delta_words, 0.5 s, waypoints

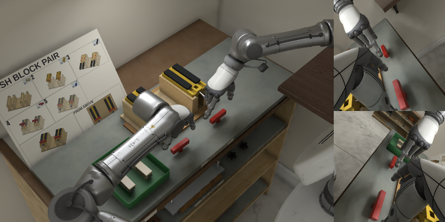R 162 1029 951, 0 100 0, -76 0 -65, 73, tips 9 -10 133, 17 112 134, 7 47 81, -11 43 71. L 31 1029 826, -1 100 0, -69 -1 -72, 72, tips 9 10 133, 16 -109 135, 7 -47 80, -11 -43 71. Base. Camera 1127, -1 74 67, 100 1 0

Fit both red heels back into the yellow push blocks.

R right 1 down 23 near 2 open 1t500500500i500500500m500500500r500500500 L right 1 down 23 near 1 open 1t500499500i500497499m500500501r500500500 B500499500
